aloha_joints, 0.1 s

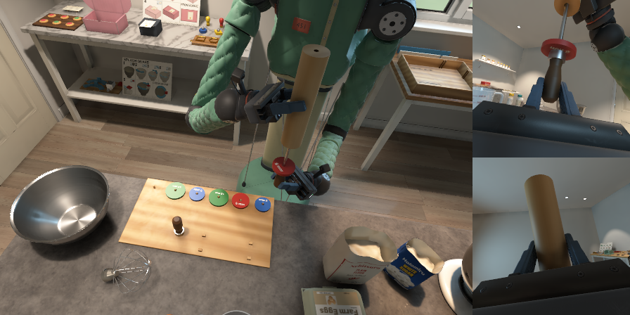R joints 33 14 -27 118 -74 30 -49, 699 65 491, 18 85 50, 98 -21 0, 50. L joints -2 -2 -6 115 -66 33 -99, 698 60 203, 63 -56 54, -66 -75 0, 28. Torso joints 838. Camera 1187 84 824, -63 -20 -75, -37 93 5
[-0.039, -0.030, -0.109, 2.000, -1.153, 0.582, -1.729, 0.25, 0.568, 0.247, -0.464, 2.051, -1.285, 0.519, -0.847, 0.45, 0.838]

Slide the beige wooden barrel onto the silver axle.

[-0.038, -0.032, -0.108, 1.999, -1.151, 0.582, -1.729, 0.00, 0.481, 0.214, -0.439, 2.028, -1.224, 0.578, -0.981, 0.42, 0.838]
